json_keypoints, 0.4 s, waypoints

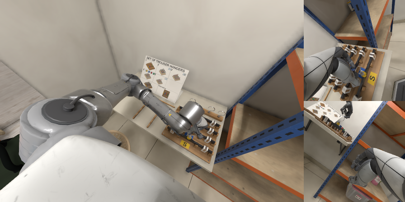R 98 -330 811, 49 5 -87, 87 7 50, 26, tips 15 30 134, 25 71 135, 6 72 136, -11 72 131. L 443 -30 1020, -13 9 -99, -78 60 16, 6, tips 17 -34 122, 18 -67 124, 7 -47 80, -11 -43 71. Base. Head 33 51. Camera 116 40 1592, 53 35 -78, 55 -84 0
{"right": {"points": [38.7, -335.9, 915.7, 78.1, -331.7, 800.2, 117.6, -328.6, 822.8], "thumb": [15.1, 29.6, 134.1], "index": [25.1, 71.2, 135.3], "middle": [6.5, 71.6, 135.5], "ring": [-11.1, 72.1, 131.2]}, "left": {"points": [458.3, -40.3, 1139.0, 432.4, -21.9, 1022.5, 453.0, -37.6, 1018.4], "thumb": [17.0, -34.4, 122.2], "index": [18.3, -66.7, 123.5], "middle": [7.0, -46.9, 80.2], "ring": [-10.9, -43.3, 71.0]}, "base": [0.0, 0.0, 0.000], "head": [0.577, 0.888]}

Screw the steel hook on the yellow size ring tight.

{"right": {"points": [38.6, -335.8, 915.9, 77.7, -331.8, 800.2, 117.3, -328.4, 822.7], "thumb": [15.3, 30.1, 134.2], "middle": [6.4, 71.1, 134.6]}, "left": {"points": [456.2, -43.6, 1119.8, 434.4, -21.5, 1003.2, 452.7, -39.8, 999.2], "thumb": [16.9, -34.8, 122.1], "index": [17.8, -66.8, 123.6], "middle": [6.2, -46.7, 79.6], "ring": [-10.9, -43.6, 70.6]}, "base": [0.2, 0.0, 0.000]}
